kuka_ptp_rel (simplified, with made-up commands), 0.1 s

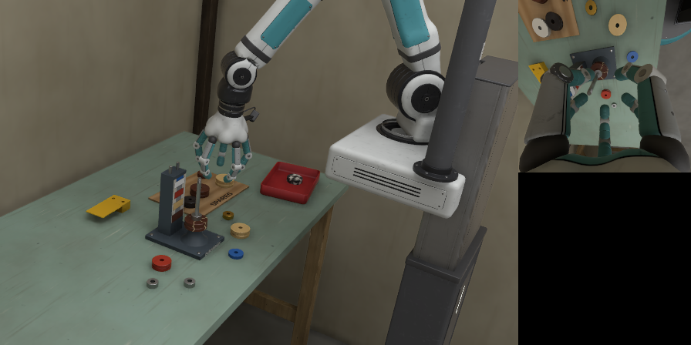R joints -37 19 127 -11 30 -75, 419 240 215, 12 -3 -99, -50 86 -9, 59, tips 0 -38 147, 36 -12 147, 22 31 147, -22 31 147, -36 -12 147. Torso joints 788. Camera -269 1315 789, 43 -80 -41, -85 -52 12

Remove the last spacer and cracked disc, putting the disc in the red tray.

PTP_REL {A1 -0.97, A2 0.93, A3 -0.62, A4 -1.83, A5 -0.44, A6 -0.36}
GRIP(59.8)
